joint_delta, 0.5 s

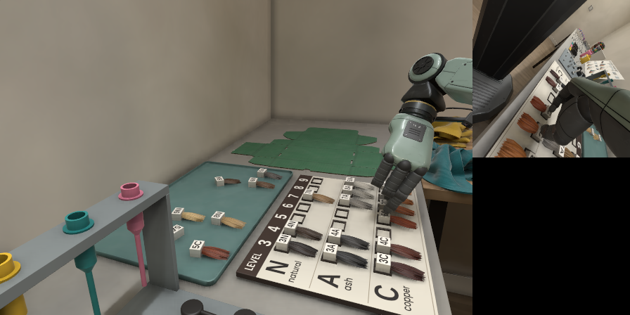R joints -23 -13 106 36 -108 -137, 256 196 851, 14 27 -95, -94 32 -5, 18, tips 19 31 148, 20 84 150, 8 52 89, -14 48 79. Torso joints 788. Base. Camera -369 423 1149, 94 12 -32, 12 -99 -3

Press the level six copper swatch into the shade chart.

R501506465487525483499t500500500i500497500m500500500r500500500 T498 B500500500
